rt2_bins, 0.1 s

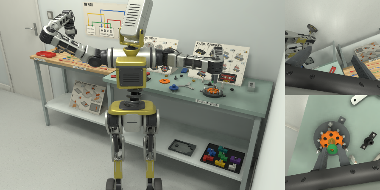R 161 -562 99, 0 0 -100, 98 18 0, 27. L 285 425 317, 0 0 -100, 91 41 0, 110. Base. Camera -1481 -48 778, 90 -1 -43, -1 -100 0

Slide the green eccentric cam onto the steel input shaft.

0 128 128 122 128 128 128 207 128 128 128 128 128 128 0 128 128 128
